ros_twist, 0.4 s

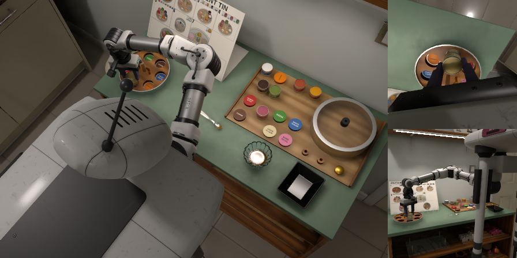R 530 460 73, 0 -1 -100, -43 90 -1, 43. Base. Camera 45 -337 1312, 31 32 -89, 58 -81 -9

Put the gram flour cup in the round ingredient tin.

twist: {linear: {x: -0.001, y: 0.001, z: -0.007}, angular: {x: -0.01, y: 0.00, z: 0.00}}
gripper: {position: 0.031}
cmd_vel: {linear: {x: 0.000, y: 0.000}, angular: {z: 0.000}}
